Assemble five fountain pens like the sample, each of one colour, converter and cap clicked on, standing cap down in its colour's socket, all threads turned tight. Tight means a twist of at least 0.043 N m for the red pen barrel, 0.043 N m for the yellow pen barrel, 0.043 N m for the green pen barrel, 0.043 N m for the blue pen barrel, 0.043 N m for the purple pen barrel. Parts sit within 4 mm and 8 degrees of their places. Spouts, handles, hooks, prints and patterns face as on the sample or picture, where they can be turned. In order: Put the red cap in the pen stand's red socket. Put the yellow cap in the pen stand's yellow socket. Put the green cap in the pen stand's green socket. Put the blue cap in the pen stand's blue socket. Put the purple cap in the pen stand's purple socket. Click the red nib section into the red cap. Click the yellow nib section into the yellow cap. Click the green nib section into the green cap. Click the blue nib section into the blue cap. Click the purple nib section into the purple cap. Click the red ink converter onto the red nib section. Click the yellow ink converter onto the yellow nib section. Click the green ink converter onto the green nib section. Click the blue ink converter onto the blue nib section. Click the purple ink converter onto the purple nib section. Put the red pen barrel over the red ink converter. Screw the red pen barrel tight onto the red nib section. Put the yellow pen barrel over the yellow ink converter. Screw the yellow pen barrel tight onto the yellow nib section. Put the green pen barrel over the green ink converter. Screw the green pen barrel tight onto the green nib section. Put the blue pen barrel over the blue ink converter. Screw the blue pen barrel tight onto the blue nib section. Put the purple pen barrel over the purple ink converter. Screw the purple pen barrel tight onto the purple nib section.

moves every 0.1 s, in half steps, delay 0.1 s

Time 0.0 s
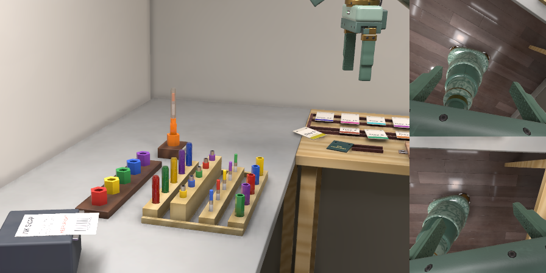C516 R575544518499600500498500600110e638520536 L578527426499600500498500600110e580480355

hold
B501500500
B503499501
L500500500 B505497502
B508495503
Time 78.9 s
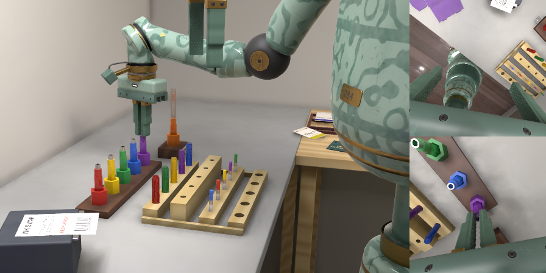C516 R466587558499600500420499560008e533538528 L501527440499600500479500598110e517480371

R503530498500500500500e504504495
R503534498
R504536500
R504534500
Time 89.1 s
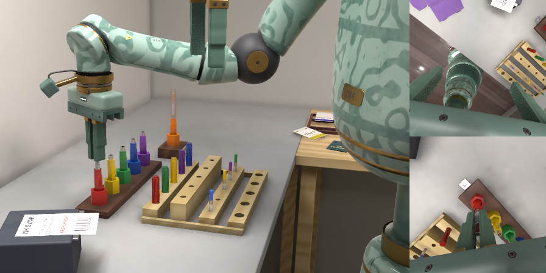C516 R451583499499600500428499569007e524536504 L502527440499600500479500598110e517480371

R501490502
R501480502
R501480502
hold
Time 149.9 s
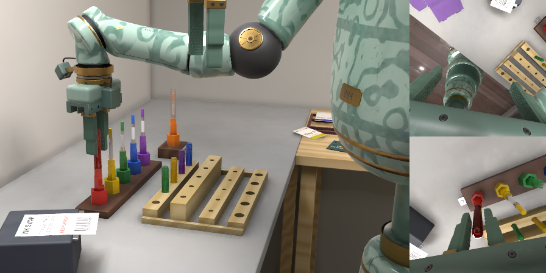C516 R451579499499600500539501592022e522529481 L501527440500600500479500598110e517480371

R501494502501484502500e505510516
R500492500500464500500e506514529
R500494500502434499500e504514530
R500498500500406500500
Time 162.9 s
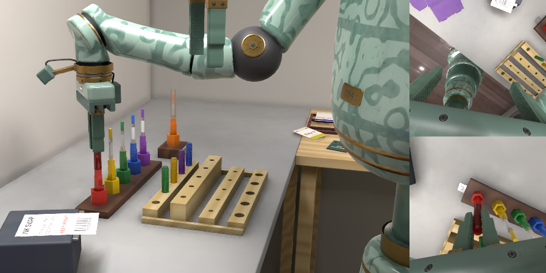C516 R451578499499600500468500595013e522531484 L501527440499600500479500598110e517480371

R500506500501588502500e504506507
R499506503498570501500
R499506503498540501500
R500506500500514500500
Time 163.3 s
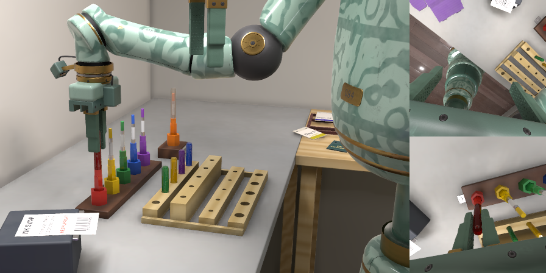C516 R451578499499600500532501595013e522530483 L501527440499600500479500598110e517480371

hold
hold
R501504502500484500500
R501502502500472500500
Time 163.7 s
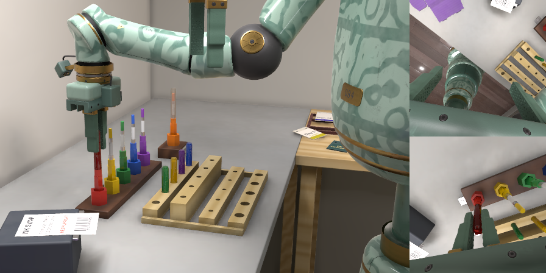C516 R451578499499600500538500593013e522530483 L501527440499600500479500598110e517480371

R500502500500478500500
R500502500
hold
hold
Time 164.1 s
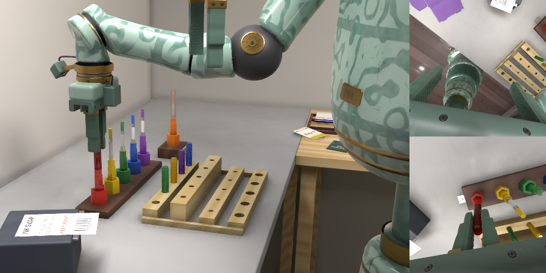C516 R451578499499600500527500596013e523530483 L501527440499600500479500598110e517480371

R500502500500498500515
hold
hold
hold
R500492500500498500500
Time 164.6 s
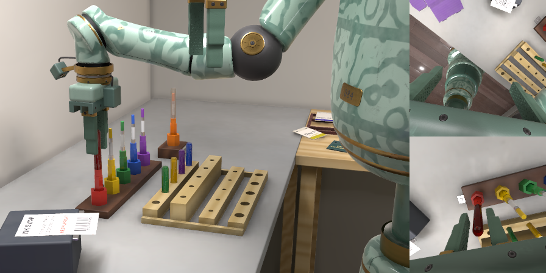C516 R451579499499600500526500596028e523530483 L501527440500600500479500598110e517480371

R500480500500494500500
R500458500500474500500
R500436500500444500500e493500511
R517432509500422500500e501508518
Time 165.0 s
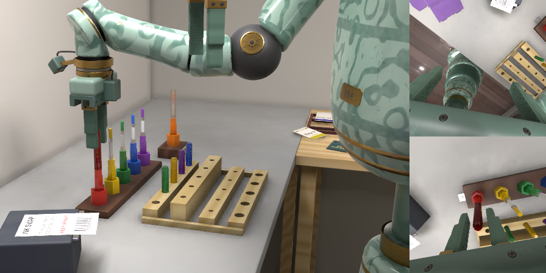C516 R451572499499600500513500599028e522530484 L501527440500600500479500598110e517480371

R544448528500416500500
R568478541500414500500
R583512551499414498500
R589538552501414497500
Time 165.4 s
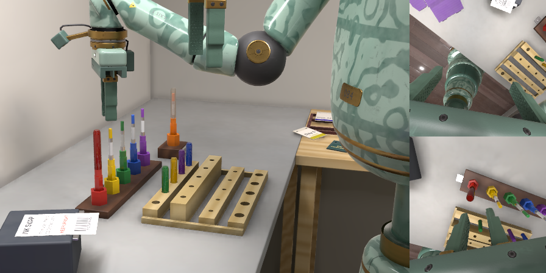C516 R461564506498600500453499588028e529536486 L501527440500600500479500598110e517480371

R587552553502414499500e576546530
R583560551502414499500e584546548
R577566548501414497500e582538549
R562574538501414497500e574528543
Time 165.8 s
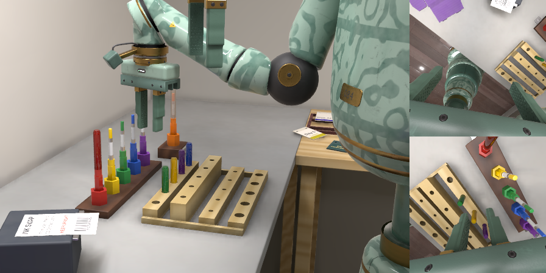C516 R479576517498600500410499543028e546545494 L501527440500600500479500598110e517480371

R539582523500416500500e558520536
R520580511500416500500e540512528
R506568503500416500500e522506517
R501550502500426500500e512502512
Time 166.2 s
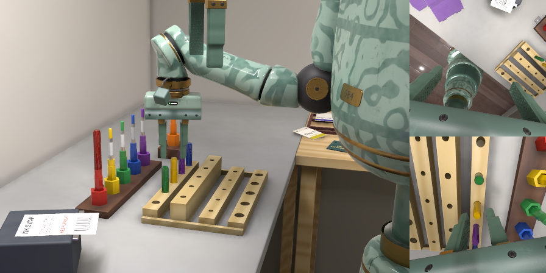C516 R486592521500600500402500481028e555548500 L501527440499600500479500598110e517480371

R502534499500442500500
R502518499501462502500
R500506500
hold
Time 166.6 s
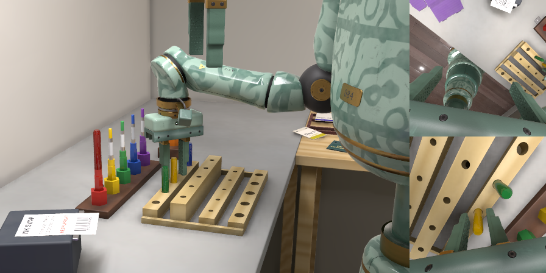C516 R486599521499600500416499446028e557548502 L501527440499600500479500598110e517480371

hold
hold
R502500499500500500482
hold
hold
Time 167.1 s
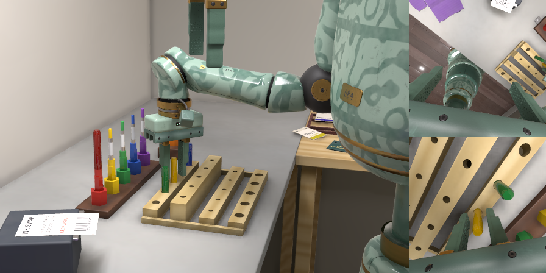C516 R486599521499600500416499446013e557548502 L501527440499600500479500598110e517480371

R500498500500500500496
R500496500500498500500
R500490500500494500500
R501478502500470500500
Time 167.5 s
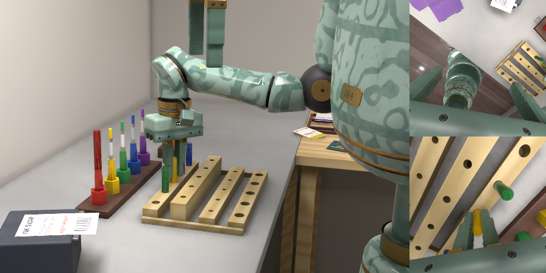C516 R486598521499600500417499444013e557548502 L501527440500600500479500598110e517480371

R501466502500430500500
R498456501499402498500e508496593
R495444499499394498500e496488611
R485436497497392499500e477476611
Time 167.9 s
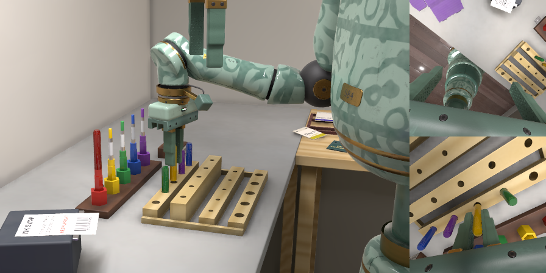C516 R486591521499600501457501410013e558548513 L501527440499600500479500598110e517480371

R470436492497392499500e458466601
R459436489499392498500e441462577
R452440489499392498500e433462551
R446444487497394499500e430464532
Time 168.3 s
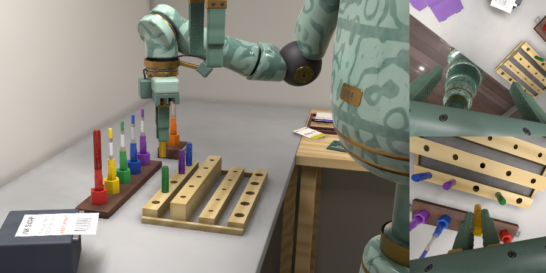C516 R479577519500600501535501406013e550542534 L501527440499600500479500598110e517480371

R444446487497394499500e432464522
R445450488498392501500e433466512
R446456487498392501500e439468503
R452462489500392500500e447474492
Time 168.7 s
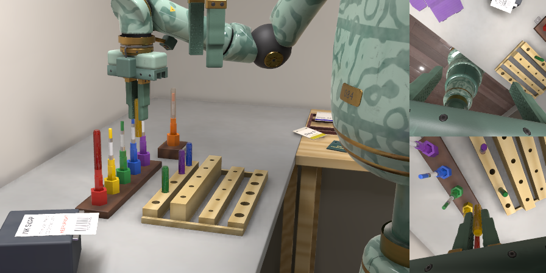C516 R466566516500600500595500469013e532532539 L501527440499600500479500598110e517480371

R456468489500392500500e454474492
R462478490498394501500
R468484493498394501500
R476492495498404501500
